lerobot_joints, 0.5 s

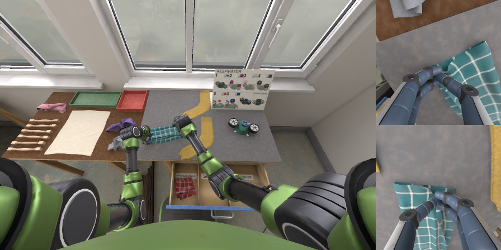R joints -30 16 81 -6 -57 -166, 561 61 782, -2 6 -100, -94 -33 0, 0, tips 0 -4 146, 12 2 147, -12 1 147. L joints 12 -4 105 24 -68 143, 498 264 781, 0 0 -100, 92 -40 1, 0, tips 0 2 143, 12 -1 146, -12 2 145. Torso joints 609. Base. Head 0 57. Camera 103 1 1601, 54 0 -84, 0 -100 0
{"right_j1.pos": -30.5, "right_j2.pos": 15.9, "right_j3.pos": 81.2, "right_j4.pos": -5.6, "right_j5.pos": -57.2, "right_j6.pos": -166.2, "right_grip.pos": 0, "right_thumb_x.pos": 0.0, "right_thumb_y.pos": -4.3, "right_thumb_z.pos": 145.7, "right_index_x.pos": 11.5, "right_index_y.pos": 1.6, "right_index_z.pos": 146.9, "right_middle_x.pos": -11.5, "right_middle_y.pos": 0.7, "right_middle_z.pos": 146.6, "left_j1.pos": 11.5, "left_j2.pos": -3.6, "left_j3.pos": 105.1, "left_j4.pos": 23.5, "left_j5.pos": -68.2, "left_j6.pos": 142.8, "left_grip.pos": 0, "left_thumb_x.pos": 0.0, "left_thumb_y.pos": 2.0, "left_thumb_z.pos": 142.7, "left_index_x.pos": 11.5, "left_index_y.pos": -1.3, "left_index_z.pos": 146.3, "left_middle_x.pos": -11.5, "left_middle_y.pos": 2.0, "left_middle_z.pos": 145.4, "t1.pos": 608.6, "forward.pos": 0.0, "left.pos": 0.0, "turn_left.pos": 0.0, "pan.pos": 0.1, "tilt.pos": 57.2}

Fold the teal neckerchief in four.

{"right_j1.pos": -30.8, "right_j2.pos": 15.4, "right_j3.pos": 81.8, "right_j4.pos": -7.2, "right_j5.pos": -57.6, "right_j6.pos": -163.9, "right_grip.pos": 0, "right_thumb_x.pos": 0.0, "right_thumb_y.pos": 22.5, "right_thumb_z.pos": 128.8, "right_index_x.pos": 11.5, "right_index_y.pos": -19.6, "right_index_z.pos": 134.9, "right_middle_x.pos": -11.5, "right_middle_y.pos": -20.0, "right_middle_z.pos": 134.5, "left_j1.pos": 11.3, "left_j2.pos": -4.9, "left_j3.pos": 106.4, "left_j4.pos": 22.2, "left_j5.pos": -67.7, "left_j6.pos": 144.3, "left_grip.pos": 0, "left_thumb_x.pos": 0.0, "left_thumb_y.pos": -18.6, "left_thumb_z.pos": 129.6, "left_index_x.pos": 11.5, "left_index_y.pos": 17.4, "left_index_z.pos": 135.6, "left_middle_x.pos": -11.5, "left_middle_y.pos": 19.5, "left_middle_z.pos": 135.1, "t1.pos": 608.5, "forward.pos": 0.0, "left.pos": 0.0, "turn_left.pos": 0.0, "pan.pos": 0.1, "tilt.pos": 57.2}
